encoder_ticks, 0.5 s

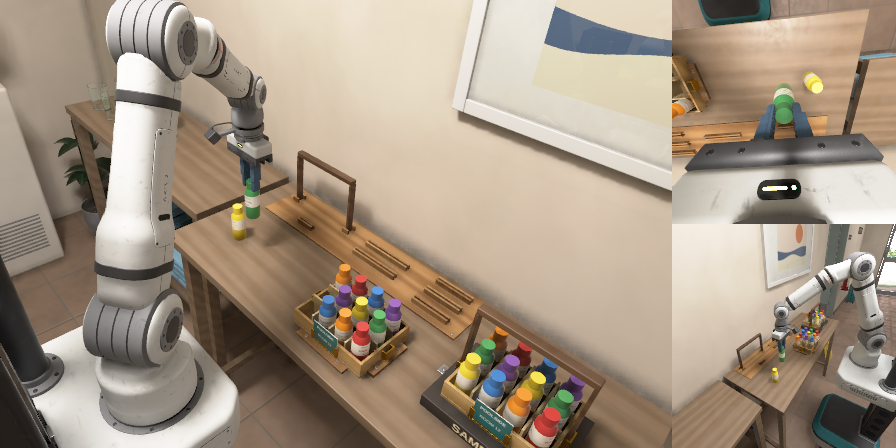R joints -35 20 106 0 54 34, 467 287 200, 1 1 -100, -1 100 1, 23. Torso joints 512. Base. Camera -86 -542 793, 58 57 -58, 73 -69 6
1649,2277,3249,2050,2660,2437,23,512,0,0,2048

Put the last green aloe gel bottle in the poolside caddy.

1809,2203,3393,2048,2592,2278,18,512,0,0,2048
